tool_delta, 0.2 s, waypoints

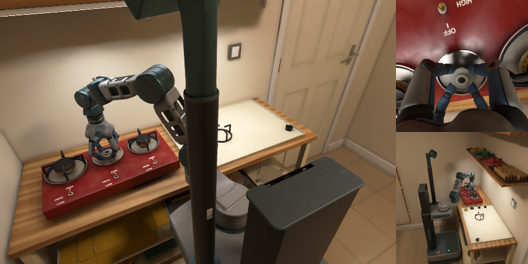R -399 621 761, 0 100 0, -87 0 50, 44, tips 0 -32 155, 31 0 156, 0 31 156, -32 0 156. Base. Camera 711, -2 57 82, 100 3 0

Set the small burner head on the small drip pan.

R500500500500500500502t500498500i502500500m500503500r497500500 B500500500
